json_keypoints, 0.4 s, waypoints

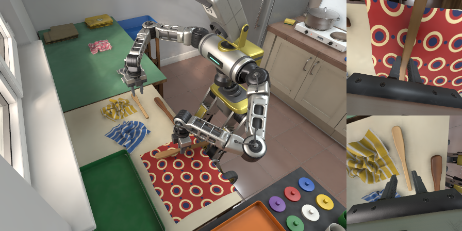R 436 -239 104, 0 0 -100, -100 1 0, 37. L 398 190 56, 0 0 -100, 19 98 0, 18. Base. Camera 734 707 919, -34 -61 -72, -87 49 0
{"right": {"points": [435.8, -238.5, 224.0, 464.8, -238.8, 104.1, 407.8, -238.3, 103.9]}, "left": {"points": [398.8, 189.5, 176.2, 401.8, 208.2, 56.2, 394.7, 171.0, 56.2]}, "base": [0.0, 0.0, 0.000]}

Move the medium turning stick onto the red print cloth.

{"right": {"points": [435.7, -238.4, 224.2, 464.7, -238.7, 104.3, 407.7, -238.2, 104.1]}, "left": {"points": [400.1, 209.3, 163.4, 399.1, 220.5, 43.5, 399.0, 200.5, 43.3]}}
